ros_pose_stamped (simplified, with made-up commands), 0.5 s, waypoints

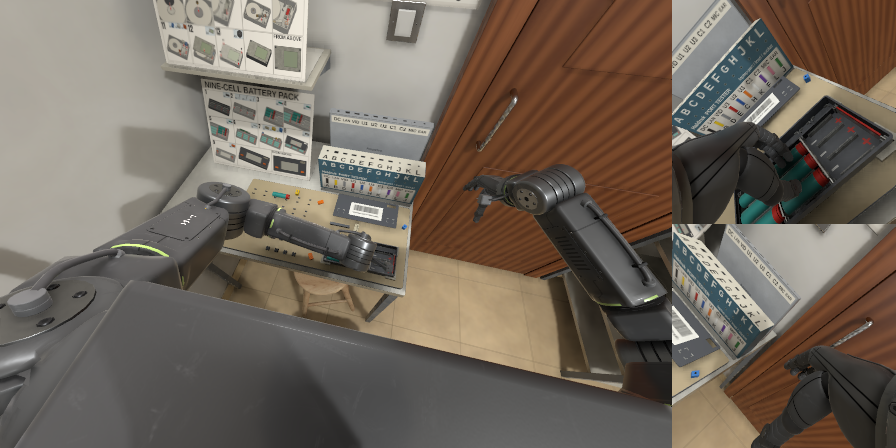R 527 -264 215, 0 0 -100, 99 14 0, 81, tips 13 -10 103, 18 89 104, 3 89 105, -11 90 102, -24 88 86. L 392 -7 50, -12 1 -99, -99 4 12, 23, tips 13 -22 105, 20 -57 106, 6 -57 105, -8 -34 55, -18 -33 48. Base. Head 12 60. Camera 119 13 695, 49 11 -87, 21 -98 0
right_pose: {position: {x: 0.5269, y: -0.2638, z: 0.2145}, orientation: {x: 0.655, y: 0.756, z: 0.000, w: 0.001}}
right_gripper: {position: 0.0806}
right_thumb: {thumb_x: 0.0126, thumb_y: -0.0103, thumb_z: 0.1033}
right_index: {index_x: 0.0177, index_y: 0.0890, index_z: 0.1043}
right_middle: {middle_x: 0.0033, middle_y: 0.0895, middle_z: 0.1053}
right_ring: {ring_x: -0.0105, ring_y: 0.0899, ring_z: 0.1022}
right_little: {little_x: -0.0237, little_y: 0.0878, little_z: 0.0858}
left_pose: {position: {x: 0.3916, y: -0.0075, z: 0.0499}, orientation: {x: 0.692, y: -0.720, z: -0.046, w: 0.037}}
left_gripper: {position: 0.0225}
left_thumb: {thumb_x: 0.0129, thumb_y: -0.0218, thumb_z: 0.1045}
left_index: {index_x: 0.0199, index_y: -0.0568, index_z: 0.1055}
left_middle: {middle_x: 0.0056, middle_y: -0.0571, middle_z: 0.1054}
left_ring: {ring_x: -0.0084, ring_y: -0.0338, ring_z: 0.0547}
left_little: {little_x: -0.0184, little_y: -0.0329, little_z: 0.0479}
base: {forward: 0.0000, left: 0.0000, turn_left: 0.000}
head: {pan: 0.211, tilt: 1.046}

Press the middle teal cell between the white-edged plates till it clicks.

right_pose: {position: {x: 0.5268, y: -0.2637, z: 0.2145}, orientation: {x: 0.655, y: 0.756, z: 0.000, w: 0.002}}
left_pose: {position: {x: 0.3767, y: -0.0053, z: 0.0411}, orientation: {x: 0.695, y: -0.717, z: -0.043, w: 0.040}}
left_gripper: {position: 0.0230}
left_thumb: {thumb_x: 0.0131, thumb_y: -0.0219, thumb_z: 0.1045}
left_index: {index_x: 0.0202, index_y: -0.0574, index_z: 0.1055}
left_middle: {middle_x: 0.0057, middle_y: -0.0571, middle_z: 0.1054}
left_ring: {ring_x: -0.0084, ring_y: -0.0340, ring_z: 0.0554}
left_little: {little_x: -0.0178, little_y: -0.0329, little_z: 0.0505}
